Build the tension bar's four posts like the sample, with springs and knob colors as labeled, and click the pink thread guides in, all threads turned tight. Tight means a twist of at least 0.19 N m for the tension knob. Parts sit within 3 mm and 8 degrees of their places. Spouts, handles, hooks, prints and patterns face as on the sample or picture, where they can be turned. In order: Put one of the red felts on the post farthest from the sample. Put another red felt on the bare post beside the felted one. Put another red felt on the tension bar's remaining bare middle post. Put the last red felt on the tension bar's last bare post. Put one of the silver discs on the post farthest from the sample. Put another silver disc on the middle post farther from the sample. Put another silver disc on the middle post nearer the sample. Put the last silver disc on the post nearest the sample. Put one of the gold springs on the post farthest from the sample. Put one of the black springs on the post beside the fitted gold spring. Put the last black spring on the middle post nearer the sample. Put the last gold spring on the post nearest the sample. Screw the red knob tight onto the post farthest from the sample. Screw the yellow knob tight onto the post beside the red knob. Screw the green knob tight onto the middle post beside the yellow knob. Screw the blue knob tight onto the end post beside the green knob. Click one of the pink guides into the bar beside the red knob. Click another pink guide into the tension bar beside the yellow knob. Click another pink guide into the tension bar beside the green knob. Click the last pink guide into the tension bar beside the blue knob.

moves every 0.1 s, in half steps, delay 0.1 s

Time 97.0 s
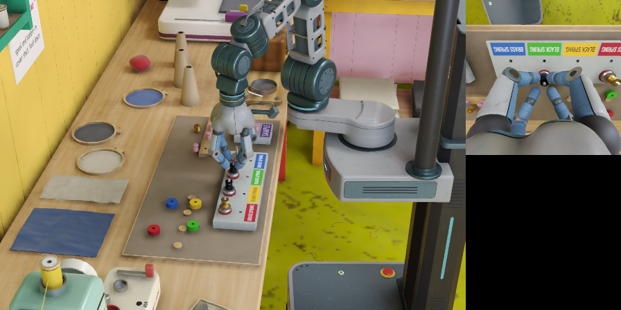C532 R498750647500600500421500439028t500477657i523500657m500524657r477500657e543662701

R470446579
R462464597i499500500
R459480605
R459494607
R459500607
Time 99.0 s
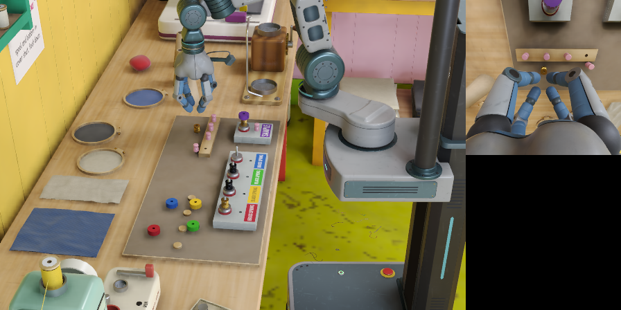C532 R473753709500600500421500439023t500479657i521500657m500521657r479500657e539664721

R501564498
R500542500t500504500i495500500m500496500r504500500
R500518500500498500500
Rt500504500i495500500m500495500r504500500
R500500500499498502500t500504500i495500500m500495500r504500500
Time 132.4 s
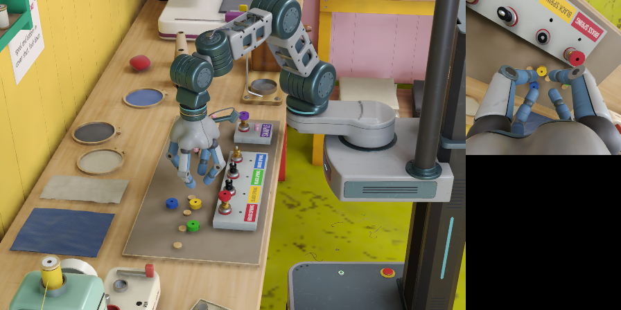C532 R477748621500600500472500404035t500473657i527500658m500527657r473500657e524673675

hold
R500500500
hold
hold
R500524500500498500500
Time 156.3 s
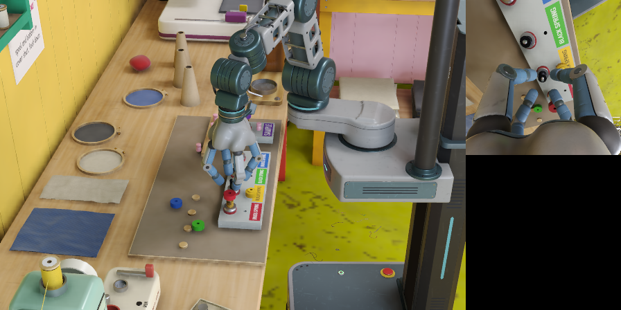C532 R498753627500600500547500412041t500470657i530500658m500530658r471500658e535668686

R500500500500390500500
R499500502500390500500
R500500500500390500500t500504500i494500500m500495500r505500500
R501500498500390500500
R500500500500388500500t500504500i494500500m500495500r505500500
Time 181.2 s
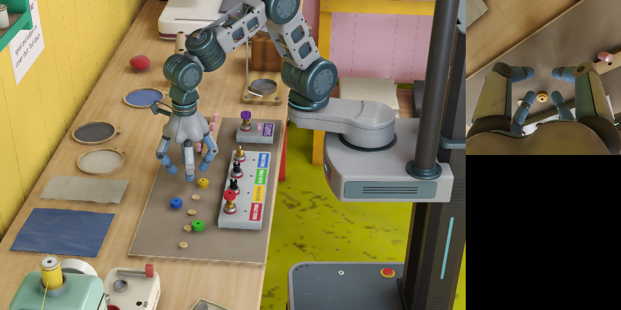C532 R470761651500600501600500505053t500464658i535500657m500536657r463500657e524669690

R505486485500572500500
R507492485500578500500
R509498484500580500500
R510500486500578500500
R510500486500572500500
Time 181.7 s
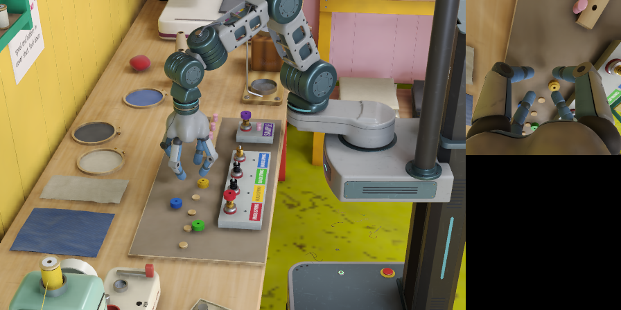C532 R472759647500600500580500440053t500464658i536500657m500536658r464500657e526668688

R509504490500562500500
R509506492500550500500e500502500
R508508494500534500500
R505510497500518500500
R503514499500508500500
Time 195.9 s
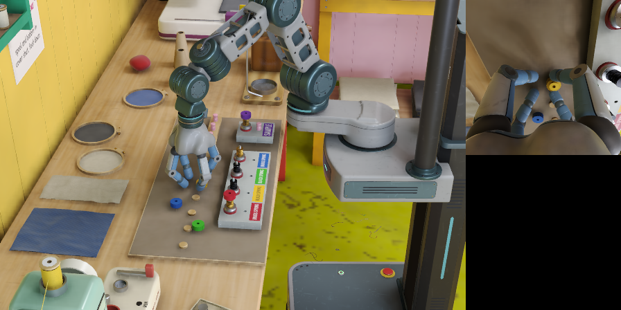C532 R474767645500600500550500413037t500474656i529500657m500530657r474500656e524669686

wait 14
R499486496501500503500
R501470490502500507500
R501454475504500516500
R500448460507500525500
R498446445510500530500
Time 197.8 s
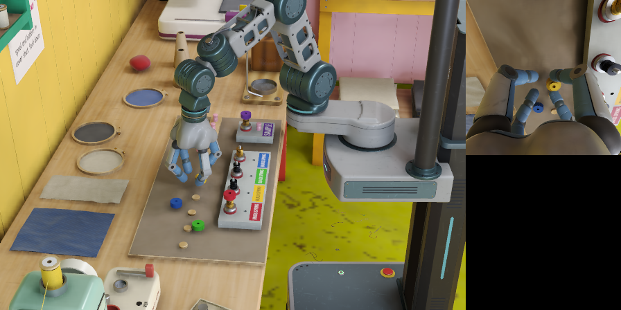C532 R474758640490599503549507413037t500474656i529500657m500530657r474500656e530667684

R497450434510500535500
R498456430511500539500
R500460427512500541500
R501466423514500544500
R499472420513500546500
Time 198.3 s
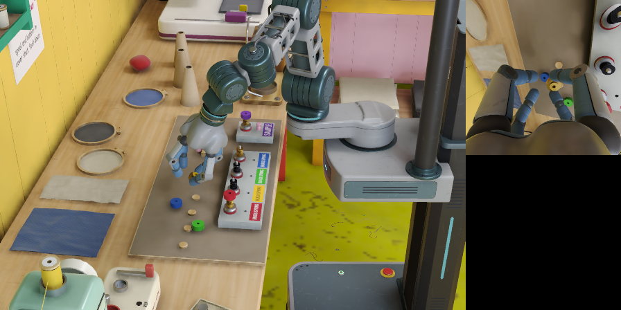C532 R472746622457590512542531415037t500474656i529500657m500530657r474500656e537667668

R501478421514500548500
R499482420514500548500
R500492418514500548500
R500500418513500546500
R499512420512500543500
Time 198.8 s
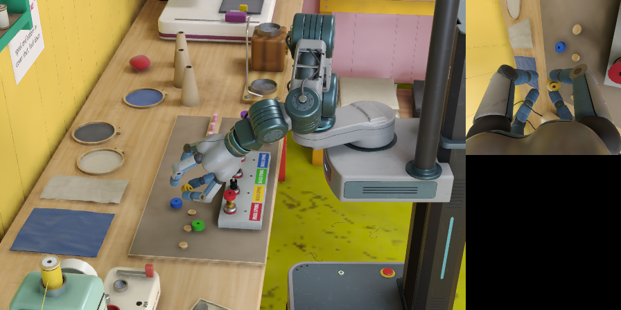C532 R471742602425563521525555420037t500474656i529500657m500530657r474500656e545675639

R499524422512500543500
R500542431510500541500e532580382
R501556442510500536500e532580390
R502564461509500532500e527580406
R501564475507500525500e522574423
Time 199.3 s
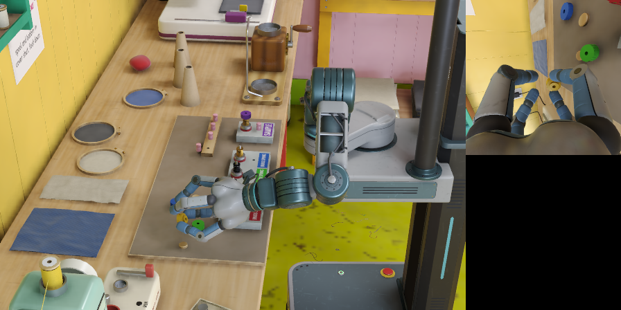C532 R471752585409533526504567426037t500474656i529500657m500530657r474500656e553695611

R501550490504498516500e512554454
R501532496502498507500e507528477
R499516502
hold
hold
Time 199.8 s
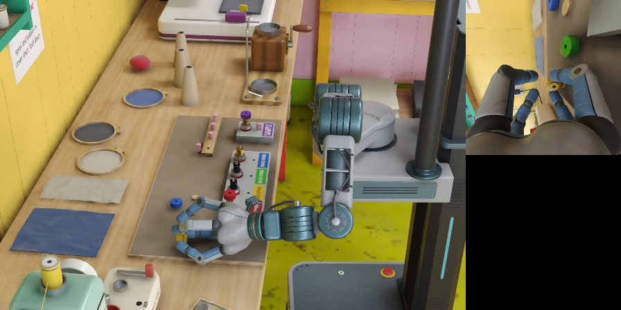C532 R471760584407526526499568427037t500474656i529500657m500530657r474500656e555703604

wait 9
R499500502
hold
R499502502
hold
R500502500
R500502500
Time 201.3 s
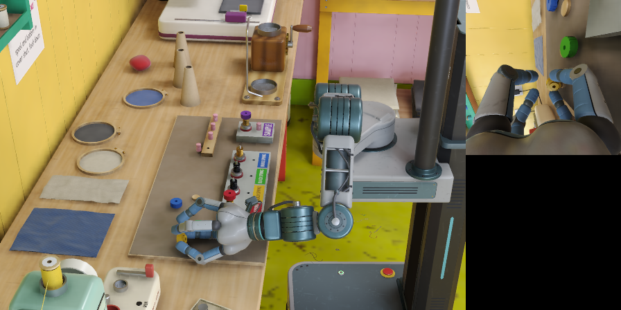C532 R471760584407526526499568427037t500474656i529500657m500530657r474500656e555703604

Rt500497500i499500499m500498499r498500500
Rt500493501i504500500m500503500r493500501
Rt500491501i507500501m500506501r490500502
Ri507500501m500506501
Ri508500501
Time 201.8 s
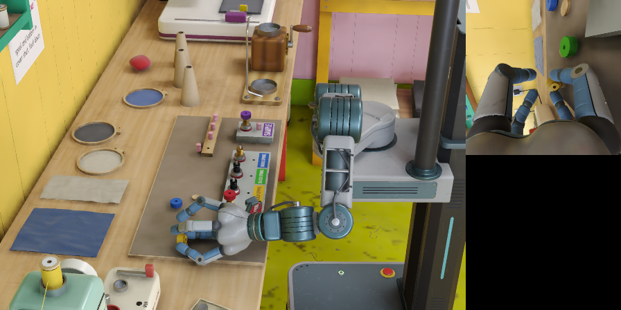C532 R471760584407526526499568427048t500466657i531500657m500534657r467500657e555703604

Rm500502500
Ri507500501
Ri507500501
Ri507500500
Ri507500500
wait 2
R501500503
R501496503499500497500t500494500i512500500m500506500r494500500
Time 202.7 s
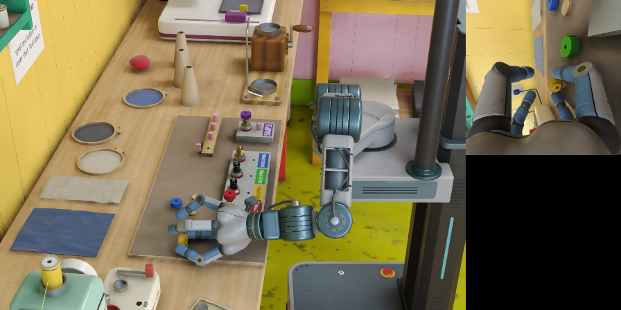C532 R471760584407527526499568427053t500464657i537500657m500536657r464500657e555702605

R499492502496500486500i513500500
R493488502492500472500t500495500
R489488503488500463500i499500500m500502500r497500500
R488492505489500461500i495500500
R491496503489500461500i494500500
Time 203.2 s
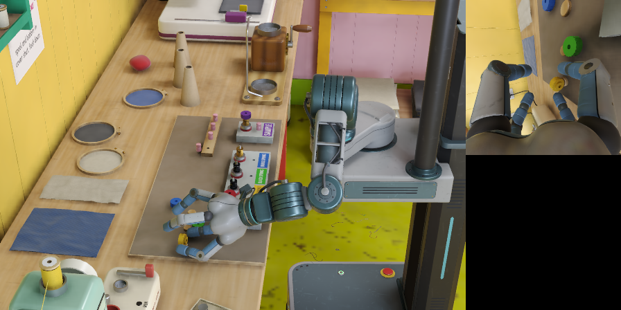C532 R470758585417550523515561423065t500458657i546500657m500542657r458500658e550690614

R491498501489500461500
R489498503489500461500
R489500503489500461500
R489502503489500461500
R489502503489500461500
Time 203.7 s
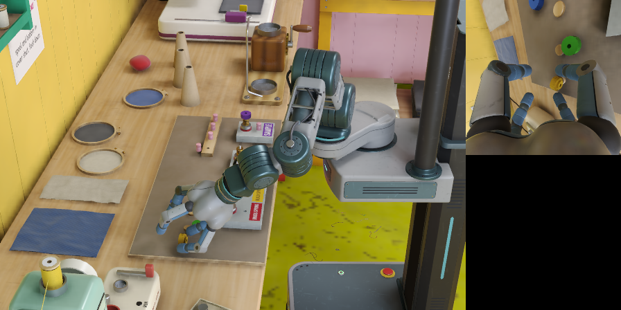C532 R468759585439578517534545417065t500458657i542500657m500542657r458500658e542683624

R489502503489500461500
R491506503489500461500
R491508503489500461500
R491510503489500461500
R489510503487500460500
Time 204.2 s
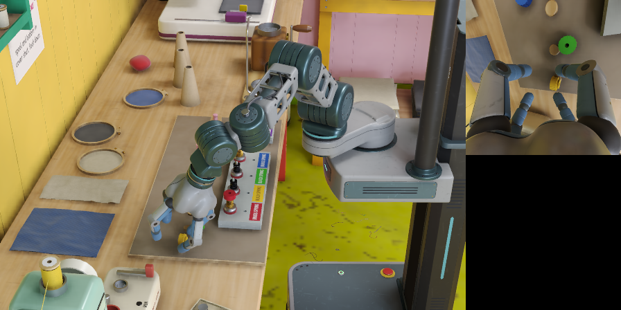C532 R466761585470595509546523414065t500458657i542500657m500542657r458500658e530683630

R489510501487500460500t500505500i495500500m500495500r505500500
R491512501489500461500
R493514502490500464500t500505500i495500500m500495500r505500500
R494510505493500477500t500502499i496500499m500496499r504500499
R496506505t500504499i493500498m500493498r507500498
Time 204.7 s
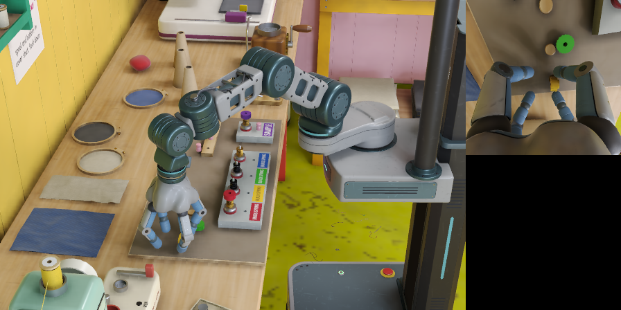C532 R465764586500600501550501413054t500464657i537500657m500537657r463500657e516690636

R500504500t500502499i498500499m500498499r503500499
Rt500503499i495500499m500495499r505500499
Rt500498501i502500501m500503501r497500501
Rt500498501r497500501
hold
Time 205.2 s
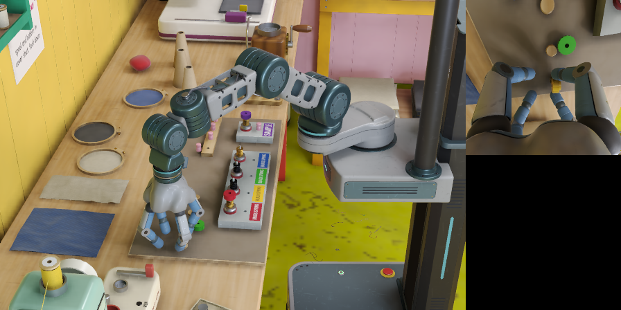C532 R465764586501600500550500413051t500465657i534500657m500534657r466500657e515691637

hold
hold
R502500501t500502500i499500500m500499500r501500500
Rt500504500i496500500m500496500r504500500
Rt500504500
R500500500t500504500i496500500m500496500r504500500
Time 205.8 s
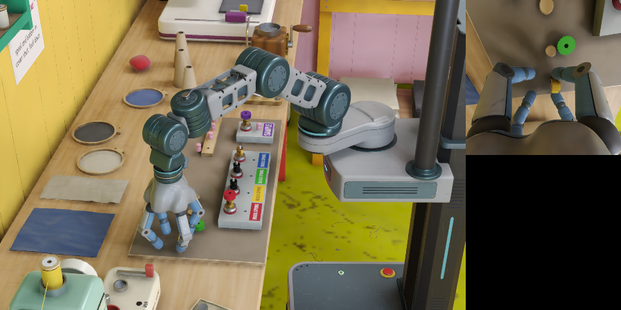C532 R465764586501600500550500413047t500468657i533500657m500533657r467500657e515690637

Rt500504500i496500500m500496500r504500500
Rt500504500i496500500m500496500r504500500
Rt500504500i501500500m500501500r504500500
Rt500504500r504500500
Rt500504500r504500500
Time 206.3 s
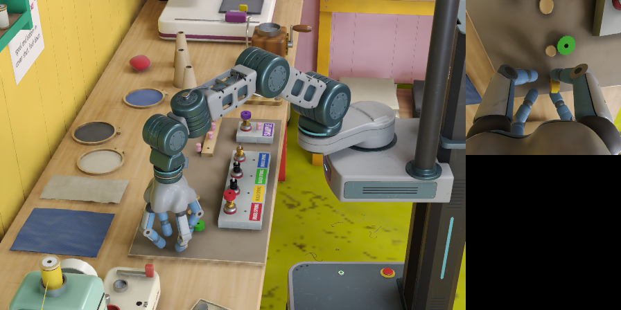C532 R465764586501600500550500413039t500474657i531500657m500532657r473500657e515690637

Rt500504500r504500500
Rt500504500r504500500
R500500500t500504500r504500500
Rt500505500r504500500
Rt500505500r504500500
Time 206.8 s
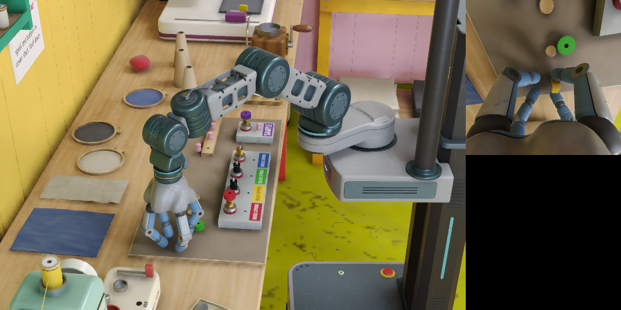C532 R465765586501600500550500413034t500480657i532500657m500532657r478500657e515690637

R500500500t500505500r504500500
Rt500505500r504500500
Rt500505500r504500500
Rt500505500r504500500
Rt500505500r504500500
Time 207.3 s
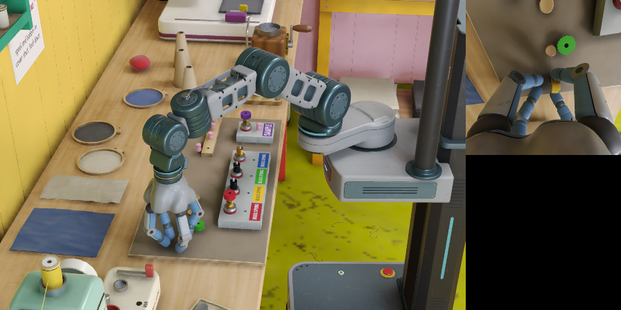C532 R465765586501600500550500413026t500488657i532500657m500532657r484500657e515690637

Rt500505500r504500500
Rt500505500r504500500
Rr505500500
Rr505500499
Rr506500499
Rr507500499
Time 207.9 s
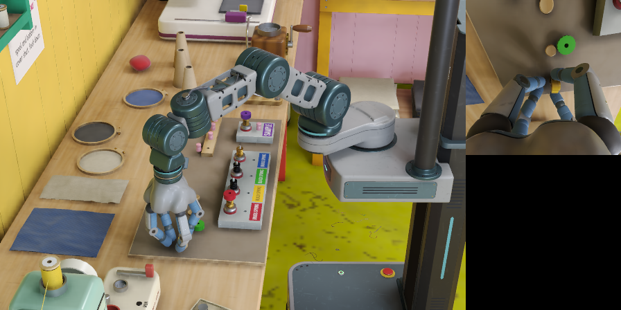C532 R465765586501600500550500413022t500492659i532500657m500532657r488500659e515690637

Rr504500498
Rt500506497i495500499m500495499r507500496
Rt500502499i496500500m500496500r506500498
Rt500502499
Rt500504498i498500499m500498499r506500497
Rt500505497i497500498m500497498r507500495
hold
Ri497500499m500497499r506500496
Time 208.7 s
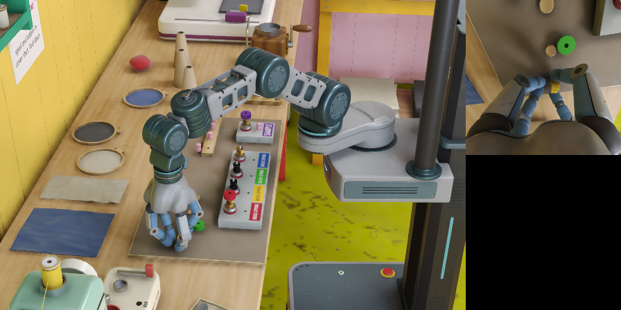C532 R465765586501600500550500413019t500493658i529500656m500530657r488500658e515690637

Rt500503498
hold
Rr506500497
hold
Rt500503498r505500497
hold
hold
Rt500502498
Rr505500497
hold
Rr504500498
Rr504500498
Rt500502499
hold
Rr504500498
hold
Rr503500498
hold
hold
Rt500501499
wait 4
Rr503500498
hold
hold
R500494500499500502500
R502488501502500507500
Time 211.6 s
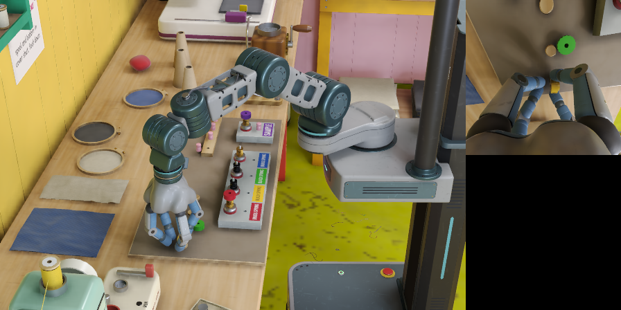C532 R465764586500600500550500413020t500492656i529500657m500530657r487500657e515690637

R507484498505500518500
R512482495508500530500
R518482497510500536500
R521486498513500540500
R526490498513500540500
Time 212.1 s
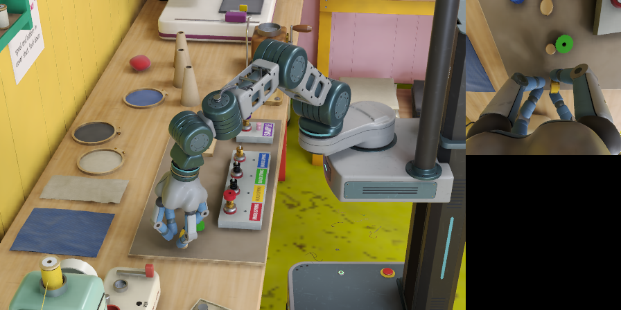C532 R467760585476597506547517414020t500492656i529500657m500530657r487500657e528683633

R528494496513500540500
R528496496513502540500r502500498
R529498494513502540500t500501499
R529500494513500540500r502500499
R528502496513500540500
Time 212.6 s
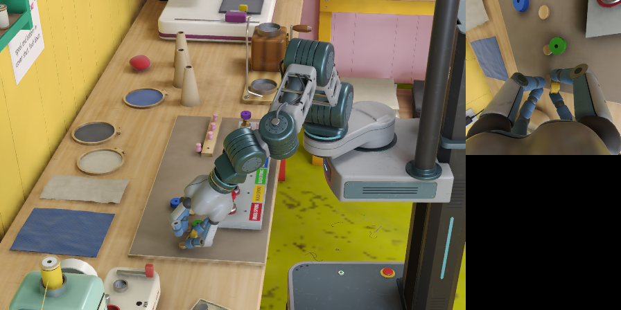C532 R473759584444582516537541417020t500492656i529500657m500530657r486500656e543681626

R528506496510500541500
R527508494511500539500r503500499
R522508496511500539500
R518510495510500536500
R514510496509500532500
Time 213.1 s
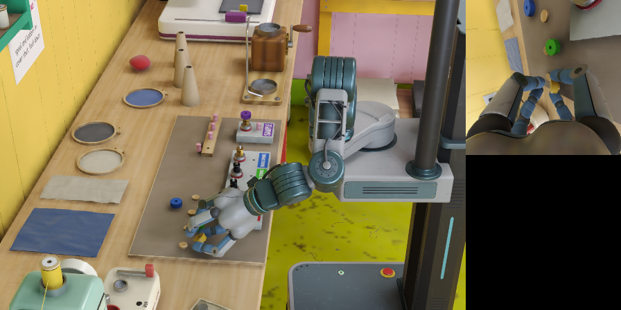C532 R479760583420556522519558421020t500492656i529500657m500530657r486500656e554687615

R511510497508500528500
R506508500505500516500
R502508501
R499506502
R500506500i498500499r502500499
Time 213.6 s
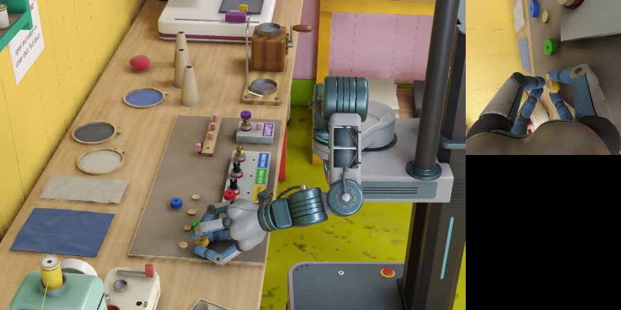C532 R480762583414544524512563424020t500492656i529500657m500530657r486500656e558693609

Rt500493502i500500499m500499500r495500501
Rt500478502i504500500m500503500r481500501
Rt500472501i506500501m500505501r473500501
Rt500477500i506500501m500505500r478500500
Ri504500501m500505501r488500500
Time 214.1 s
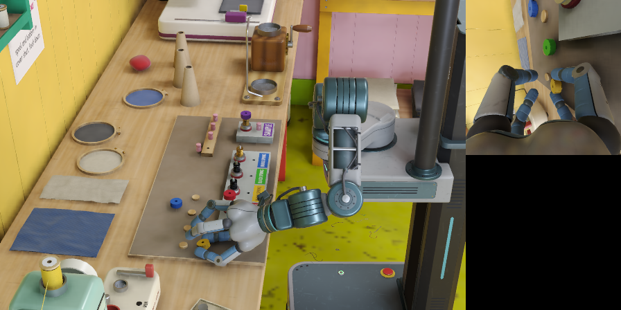C532 R480762583414544524512563424049t500465658i533500657m500533657r464500658e558693609

Rt500496500i504500501r497500500
Rt500500499m500505501
Rt500501500i504500501r501500500
R500500500t500501500i505500501m500505501r502500500
Rt500501500m500506501
R500500500t500501500i505500501
R500498500t500501500r501500500
Rm500505501
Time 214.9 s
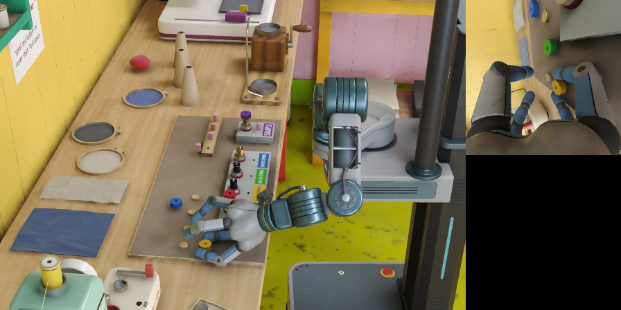C532 R480762583414545524512563424054t500463657i536500657m500536657r463500658e558693609

Rr501500500
R500500500t500501500r501500500
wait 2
R500494500499500497500i502500501m500503501
R499486502498500493500
R499474504496500486500i499500500m500500501
R499468504494498477500i498500499m500497499
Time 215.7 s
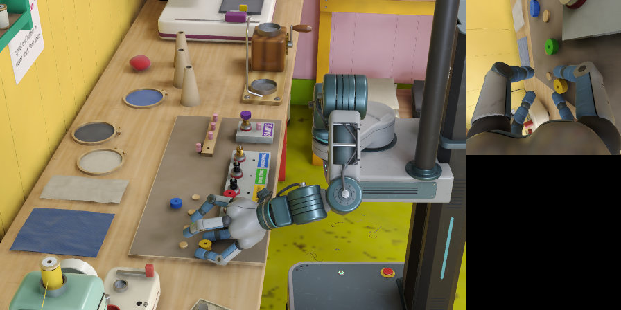C532 R480760583415548523514562423057t500464657i539500658m500539658r464500658e557689612

R499466502491496468500i497500499m500497499
R497466503491496462500t500505500i494500499m500493499r505500500
R497468503491494462500i495500500
R497474503491492462500t500505500i495500500m500495500r505500500
R497478503491490460500t500505500i495500500m500495500r505500500
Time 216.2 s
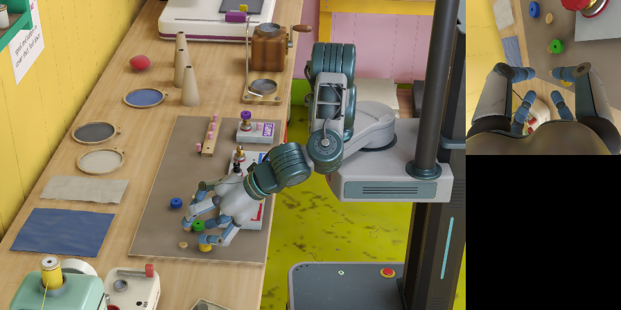C532 R480752583433572516534549420046t500468657i533500657m500533657r467500658e550677627

R497480501491488460500i495500500m500495500r505500500
R498484499493486460500t500501499i498500499m500498499r503500499
R498486499493484460500t500504499i493500498m500493498r507500498
R496490501495482461500t500501500i498500499m500498499r503500499
R497494501497482461500t500504499i494500498m500494498r506500498
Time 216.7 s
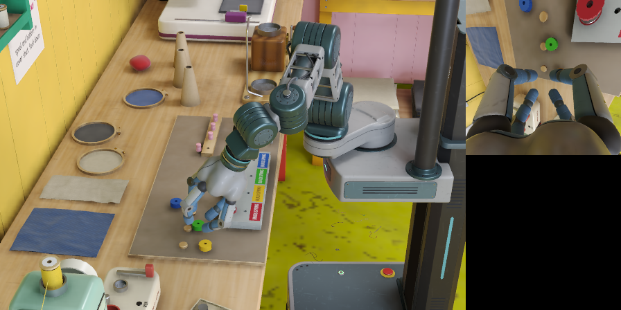C532 R481748583461592504558528423034t500473657i527500656m500526656r474500656e541673637

R499498497499482464500t500506498i491500497m500491497r509500497
R499500496498480466500t500500501i501500500m500501500r500500501
R499502497500480466500t500497501i504500502m500505502r495500502
R499502497501482471500t500495502i506500503m500506503
R499502497501486477500
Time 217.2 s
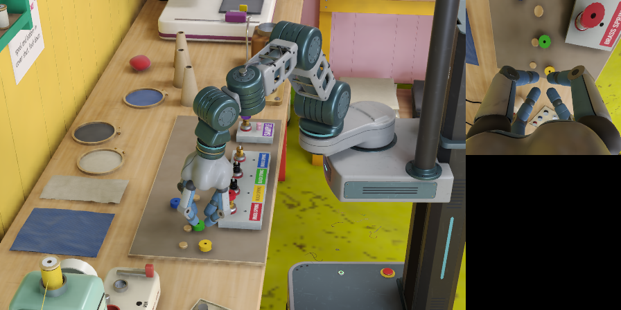C532 R481748583491600500576507435032t500474657i525500656m500525656r476500657e530678639

R500502500501490484500
hold
hold
hold
R498502499
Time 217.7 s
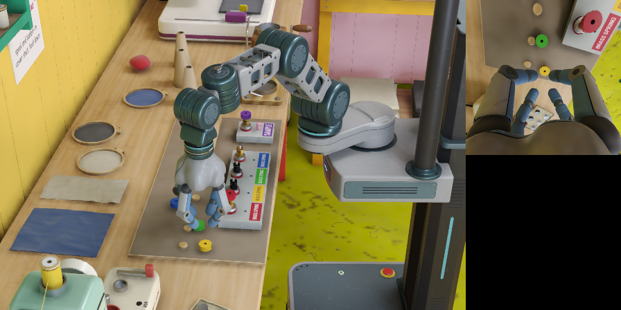C532 R482748582500600500580500440035t500473658i527500657m500527657r474500657e526680639

hold
hold
R503526499
R504556499
R504572499
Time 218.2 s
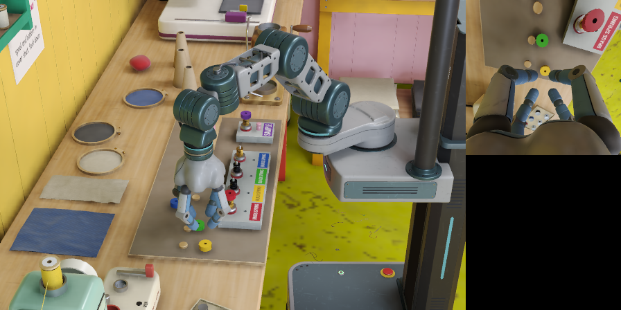C532 R482752582500600500580500440035t500473658i527500657m500527657r474500657e525681639

R504572499
R503556499
R501536498t500505500i495500500m500495500r504500500
R500516500500498500500
Rt500505500i495500500m500495500r504500500
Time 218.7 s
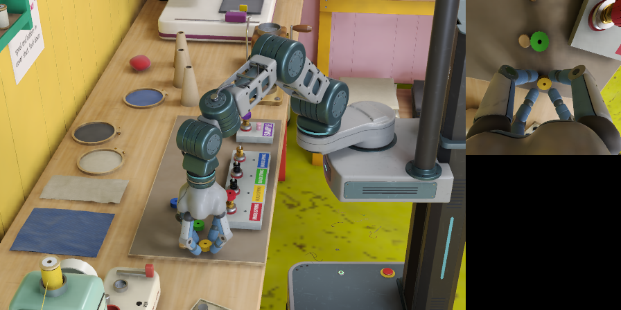C532 R482766582501600500580500440031t500475658i525500657m500525658r475500657e524683637

R500500500t500506500i495500500m500495500r504500500
Rt500505500i495500500m500495500r504500500
Rt500501500i499500500m500499500r504500501
Rt500505497i493500496m500493496r506500497
Rt500510495i486500493m500486493r512500494
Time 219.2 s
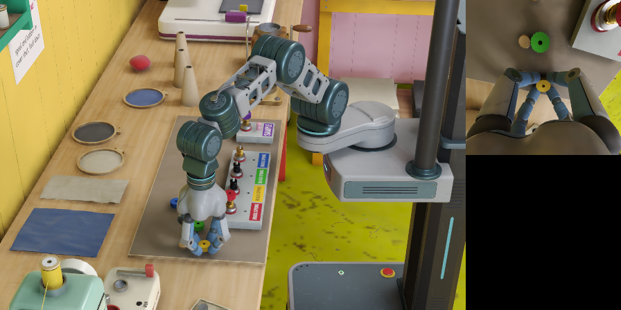C532 R482766582500600500580500441024t500479658i521500658m500522658r479500658e524683638

R501490503t500513493i481500490m500481490r518500490
R503466505
R507442519498488499500r517500491
R514426544498468499500t500511495
R522426570500444500500
